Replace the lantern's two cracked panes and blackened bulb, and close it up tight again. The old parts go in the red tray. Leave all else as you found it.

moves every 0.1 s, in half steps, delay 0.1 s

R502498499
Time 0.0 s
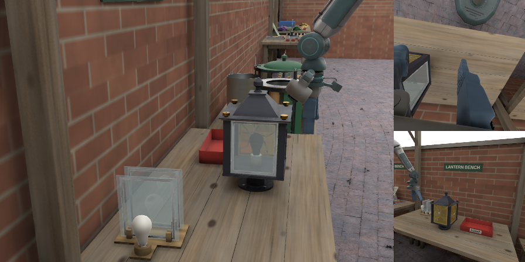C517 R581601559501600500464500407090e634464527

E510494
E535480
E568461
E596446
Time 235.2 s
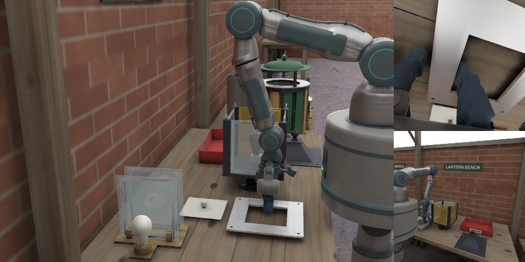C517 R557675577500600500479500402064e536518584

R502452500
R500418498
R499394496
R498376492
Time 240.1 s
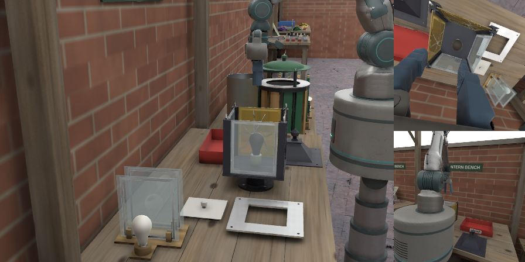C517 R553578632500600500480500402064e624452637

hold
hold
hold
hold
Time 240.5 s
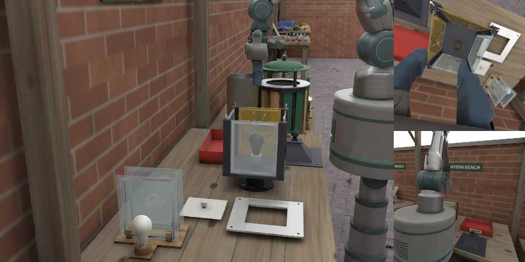C517 R552579632500600500480500402064e625452638

hold
hold
R507490513500500500460
R510486527500500500460
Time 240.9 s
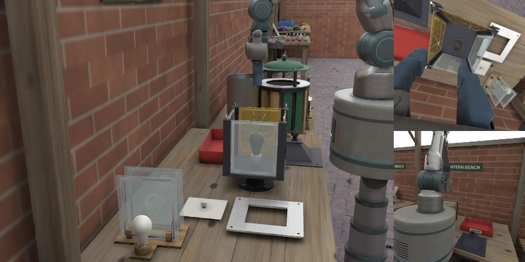C517 R553578633500600500480500402064e625452638

R515494552500500500460
R519514570500500500462
R519538580
R519558578500502500500
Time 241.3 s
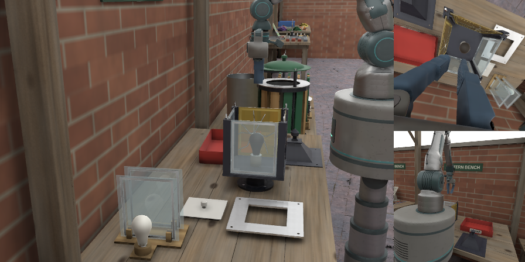C517 R556581645500600500480500402021e625451642

R516566564
R513562550
R511548530
R507532515
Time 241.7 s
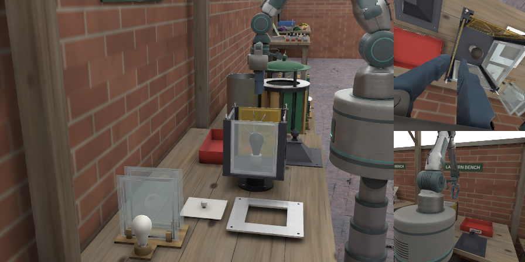C517 R558593656500600499479499402021e617455648

R505516505
hold
hold
hold
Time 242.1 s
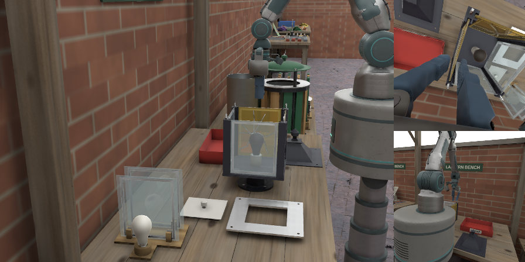C517 R558596657500600500479500402021e616456648

hold
hold
R500496498
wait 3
R504514501
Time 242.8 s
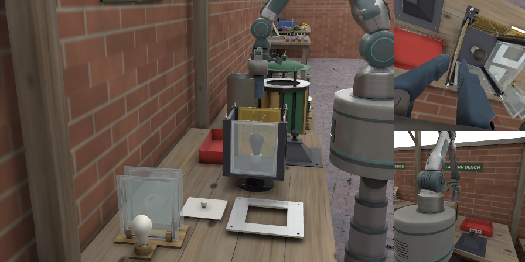C517 R558595656500600500479500402021e616456648

R506530501
R506546501
R506550501
R504548501
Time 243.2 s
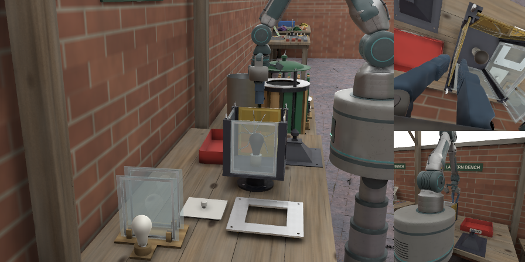C517 R558602656500600500479500402021e612458649

R504542501
R504540499
R504536501
R503526505
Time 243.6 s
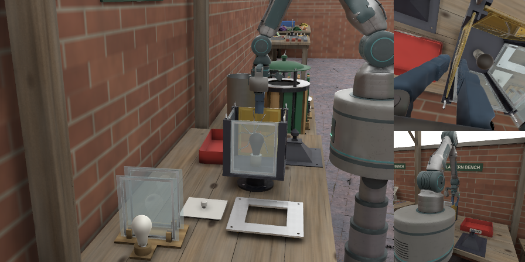C517 R559613656500600500479500402021e603464650

R504514509
R504504507
hold
hold
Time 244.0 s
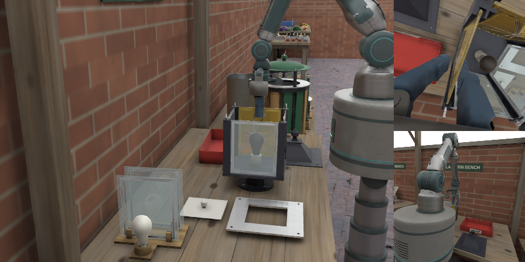C517 R559615658500600500479500402021e601465651

R502498502500500500479
hold
hold
hold
hold
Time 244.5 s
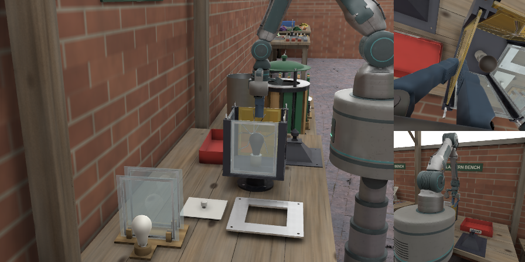C517 R559615658500600500479500402004e601465651

hold
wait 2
R502478502
R502454502
R504424501
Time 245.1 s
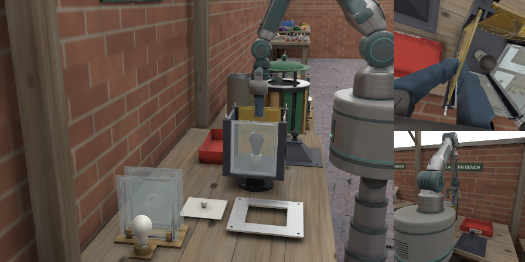C517 R559611658500600500478500402003e604463651

R504404501
R502390502
R502386502
R502386502
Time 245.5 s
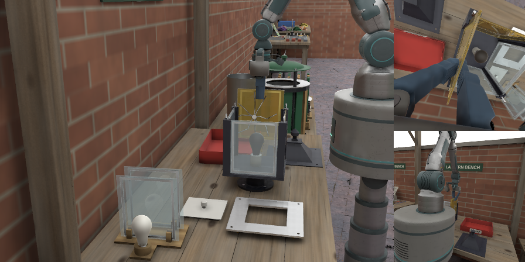C517 R559591658500600500479500402003e620454648

R502386500
R502388500
R502388500
R502390500
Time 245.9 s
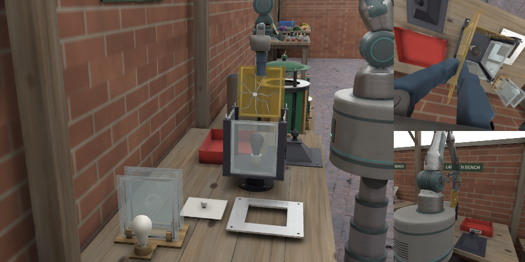C517 R559569658500600500479500402003e635448645

R502394502
R501414504
R502440510498500500500
R501476524494500501500
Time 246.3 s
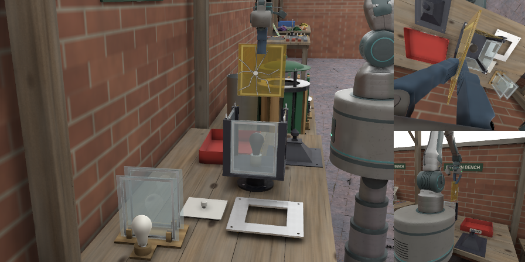C517 R559551659500600499479499402003e644446644

R501506543493500504500
R497534568488500503500
R493548588482500504500
R485554601477500505500
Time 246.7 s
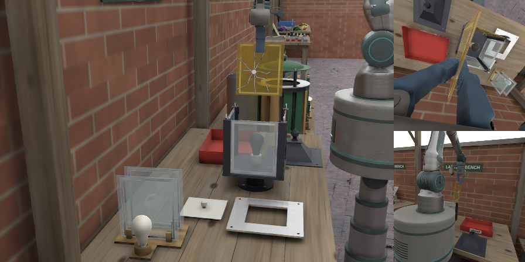C517 R558555668499600492479492403003e641447646

R482556606477500507500
R478556607477500507500
R475556604475500507500
R469560601475500507500
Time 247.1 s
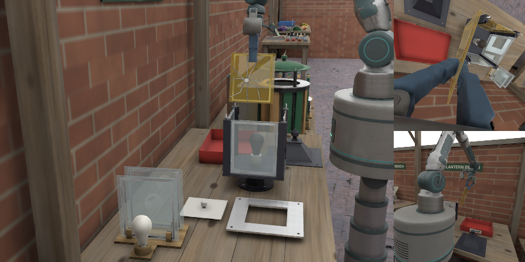C517 R553568692494596471480471406003e624456666

R465566595475500505500
R461574586475500505500
R462580578473500508500
R463590565473500508500
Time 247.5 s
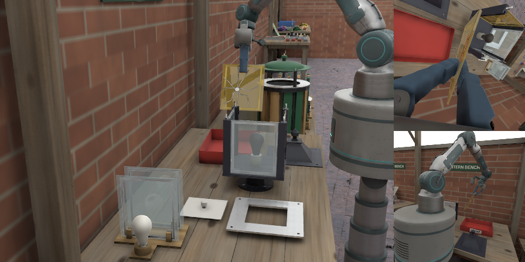C517 R545584710491588453482452414003e610473688

R465598555473500508500
R468606542473500508500
R474610530473500508500
R483608516477500505500
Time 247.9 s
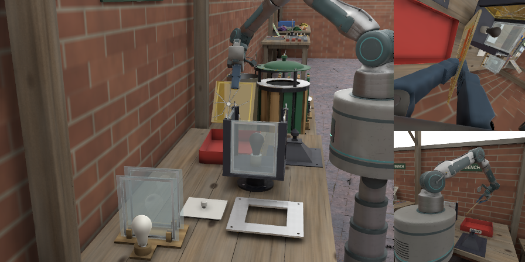C517 R538605721487576437485435425003e600499706

R489600506484500503500
R494576499492500502500
R499550496
R501520496
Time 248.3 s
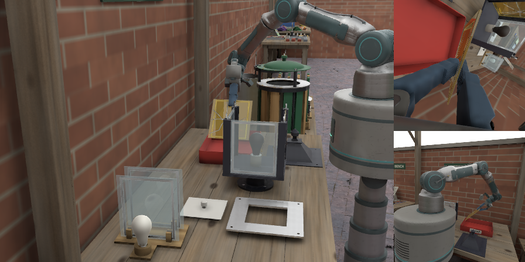C517 R536622722486571431486429431003e596516713

R501504496
hold
hold
hold
R502496498498500500500
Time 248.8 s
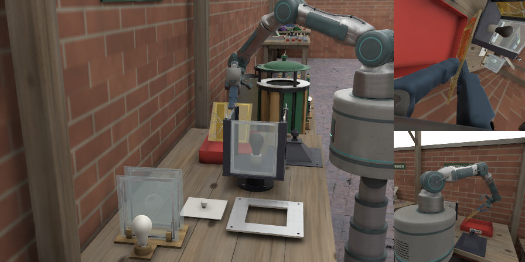C517 R536623722486571431486430430003e596516713

R502498498
R503514493
R502530489
R503548485
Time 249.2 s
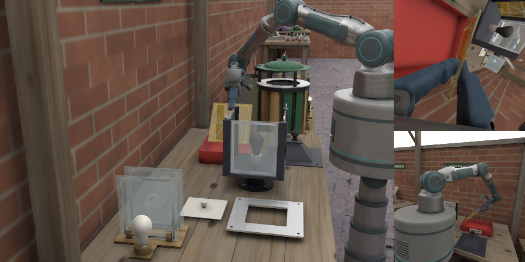C517 R537626721486571431486429431003e596518713

R503554483
R502558481
R500554480
R501546484500500502500
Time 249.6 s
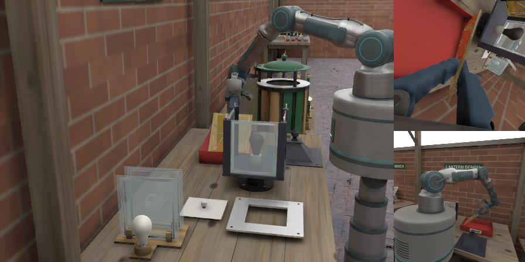C517 R536638718486570430486429431003e593526714

R501534485
R502522489
R500516490500500500510
R499508494500500500509
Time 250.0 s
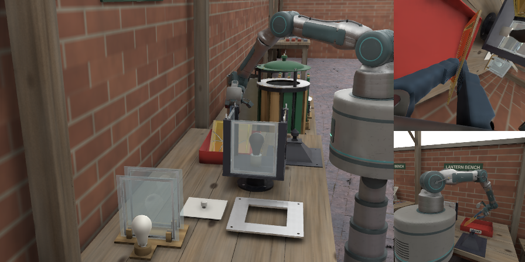C517 R536644716486571431487429431003e593529714

hold
hold
R504496497500500500515
hold
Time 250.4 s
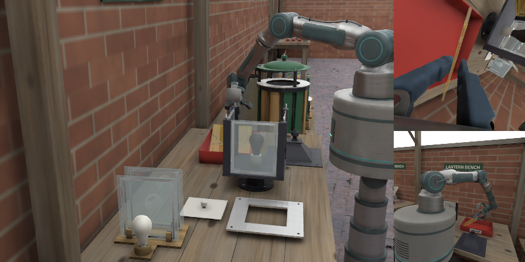C517 R536645716486570430487429431015e592530714

hold
hold
R502498498500500500525
hold
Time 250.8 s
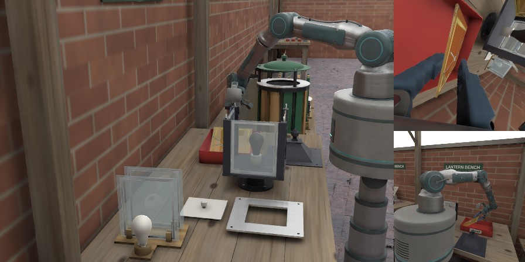C517 R536645716486570430486429431045e592530714

hold
hold
R500498498
R501510506
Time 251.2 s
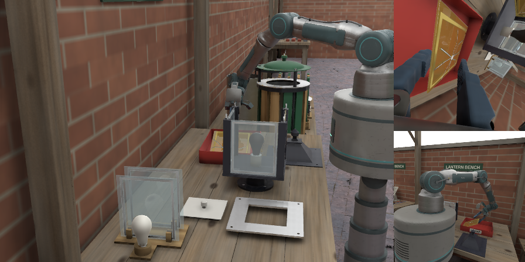C517 R536645716486570430486429431056e592531714

R504524511
R507536515
R505540513
R504540511
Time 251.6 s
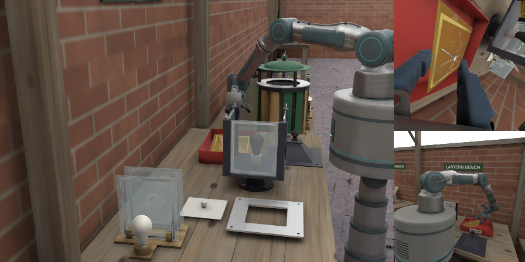C517 R537652719486570430486429431056e593539715

R504540509
R503538505
R503536504
R503528504
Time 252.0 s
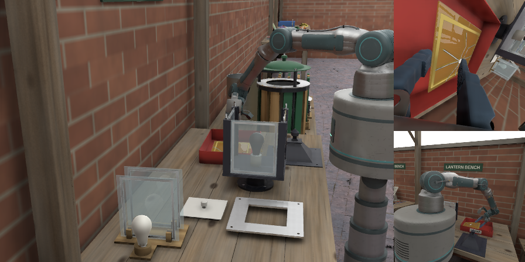C517 R537660721486570430486429431056e593548716

R503522505
hold
hold
R502496498
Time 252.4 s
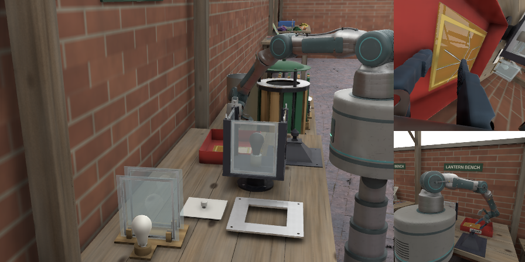C517 R537663722486570430487429431056e594552717

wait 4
R501496496
hold
hold
R505496505
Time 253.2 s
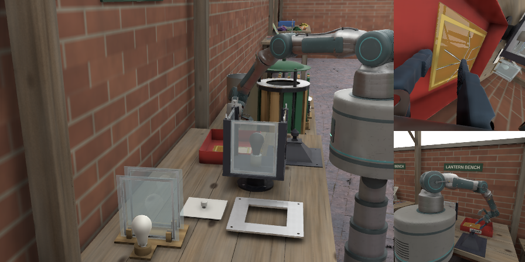C517 R537663722486570430487429431056e594551717

R507496515
R508498527
R508498531
R506498521
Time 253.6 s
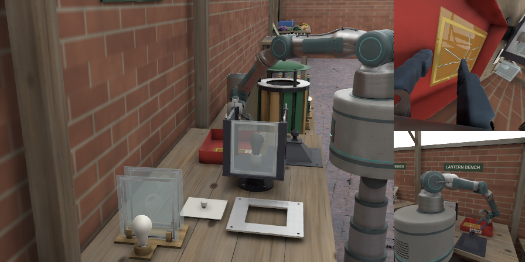C517 R538663726486570430486429431055e596555718

hold
hold
hold
R502474498
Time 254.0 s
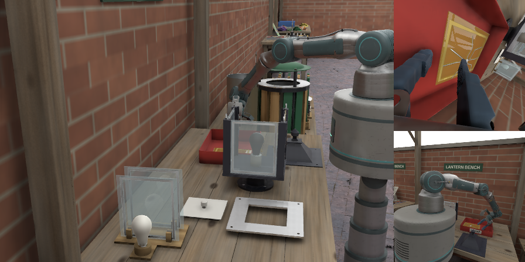C517 R539664728486570430486429431055e596556718

R502450498502500500466
R501416496502498500500
R502396491504494499500
R505378483508486498500
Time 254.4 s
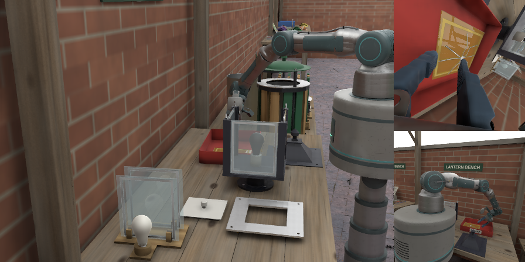C517 R539652728486571431487429430022e596541718

R508374470512476498500
R514380451516466497500
R520388435518460500500
R527400418520458501500
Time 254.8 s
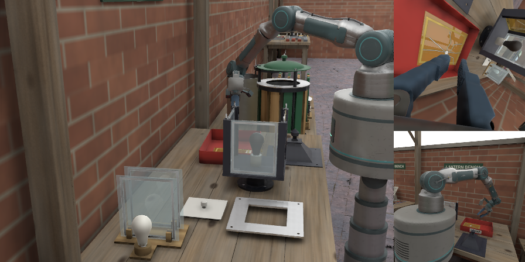C517 R541629721498577437499437423021e594513709

R533412406520456500500
R539426397520456502500
R540436391522454503500
R543444389521454505500
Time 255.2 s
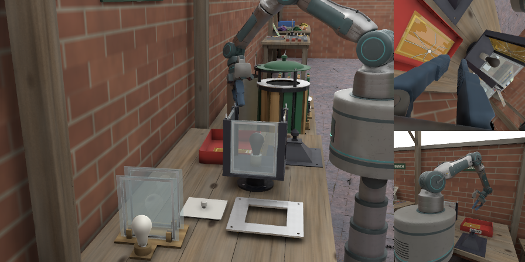C517 R548612703513586450524449418021e595488691

R545450386521454507500
R547456385520454510500
R547458385519452512500
R549460387518452513500
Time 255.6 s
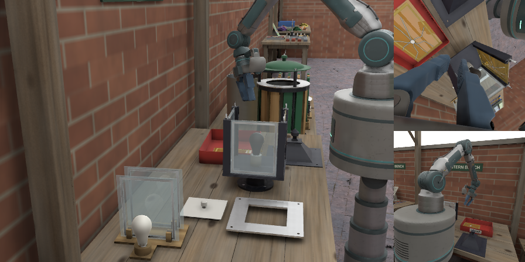C517 R557603681520593470553464423021e602469670

R549462387516452515500
R550462386515452516500
R549462387514450517500
R549462386513450520500
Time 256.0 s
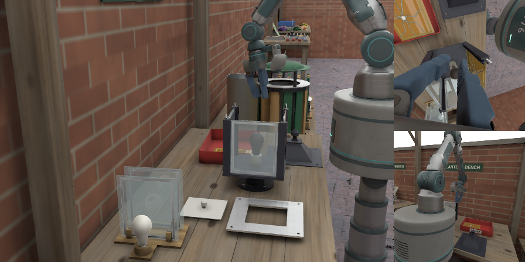C517 R566596658517598488579480443021e615456650

R548466389510452522500
R547470395506458519500
R542480407505466515500
R530504430501476510500
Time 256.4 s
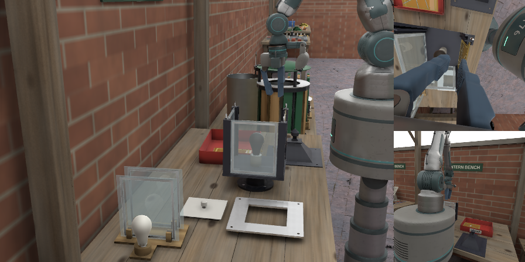C517 R576590636504600499595496470021e633449639

R518530455499486504500
R507558480499494502500
R503574493
R504574499
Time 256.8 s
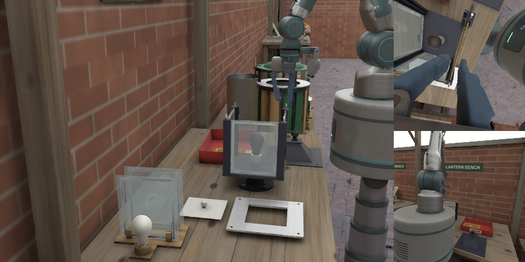C517 R579597628500600501598500479021e625452635

R504562499
R502550500
R502544502
R498534502
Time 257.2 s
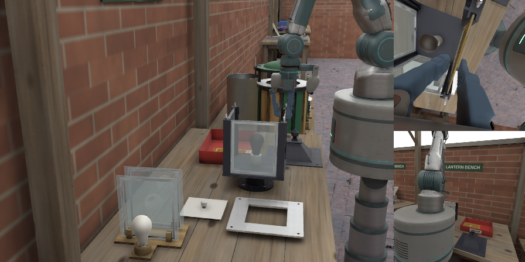C517 R579610628500600500598500479021e612458633

R495522503500500500479
R495508503
R498500502
hold
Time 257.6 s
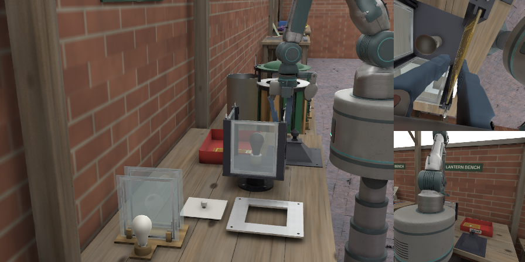C517 R578615628500600500598500479016e609460633

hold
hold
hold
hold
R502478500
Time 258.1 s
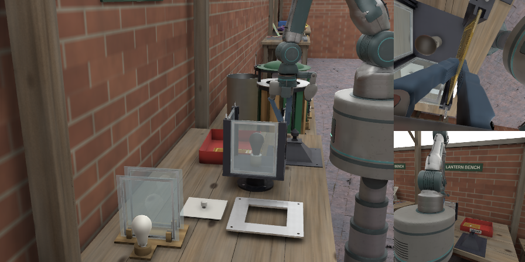C517 R578614628501600500598499479003e608460633

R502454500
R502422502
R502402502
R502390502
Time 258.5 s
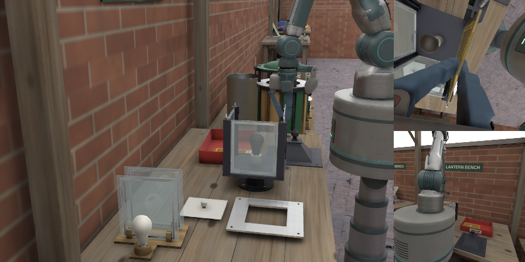C517 R578604628501600500598499479003e622453635

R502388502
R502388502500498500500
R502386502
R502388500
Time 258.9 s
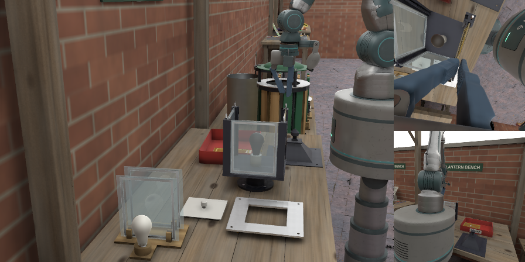C517 R578582628500600500598500480000e644446638

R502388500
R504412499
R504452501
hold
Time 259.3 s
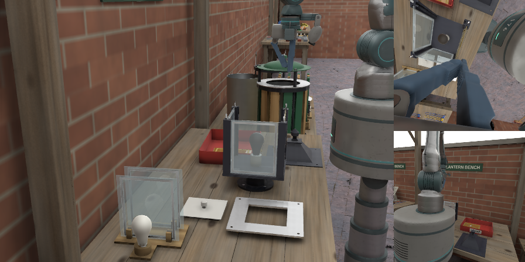C517 R578563628500600500598500480000e657445640

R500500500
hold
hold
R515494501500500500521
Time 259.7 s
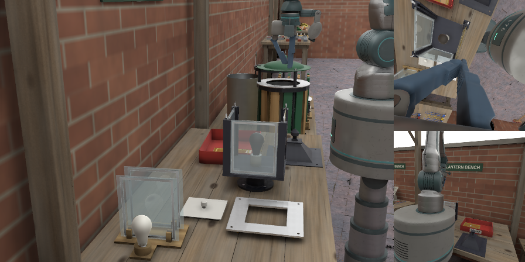C517 R578563628500600500598500480000e656445640

R525496501
R531522502
R527556500
R512592499
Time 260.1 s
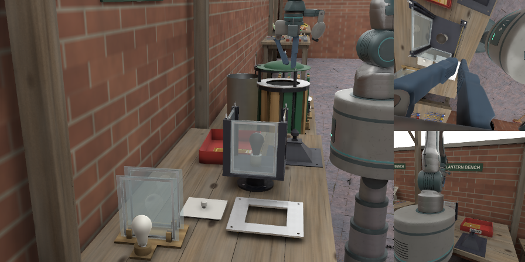C517 R582565629500600500598500480021e657445640

R496610499500502500500
R484620501
R480618502
R486604501
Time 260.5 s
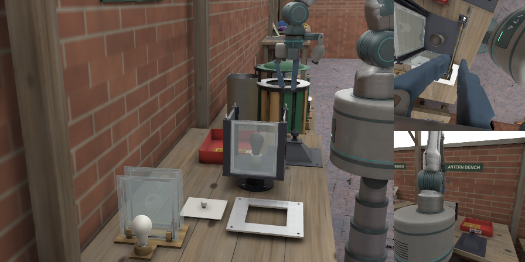C517 R581588629501600500598499479021e634449637

R496588501
R502568502
R504556501
R502548502
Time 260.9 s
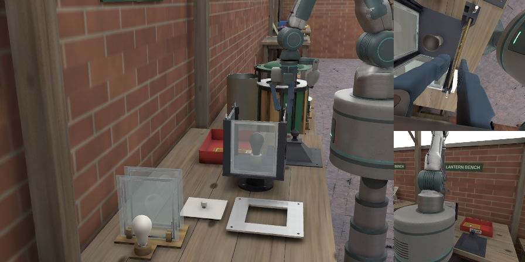C517 R579605629501600500598499479021e617455634

R500544502
R497532503
R493518504500500502479
R495506503
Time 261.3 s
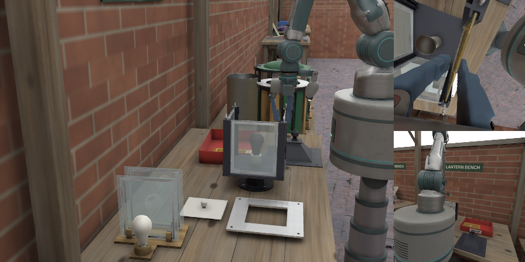C517 R579613629500600500598500479021e610459634

hold
hold
hold
hold
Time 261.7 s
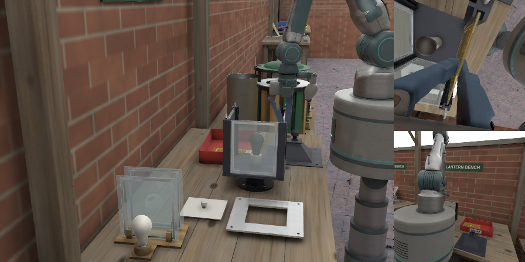C517 R578614629500600500598500479003e609460634

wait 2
R502478500
R502456500
R502424502
R502404502
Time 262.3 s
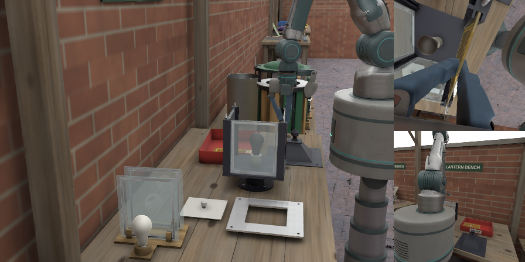C517 R578609629500600500598500478003e616455635

R502392502
R502388502
R502388500500500500500
R502388500
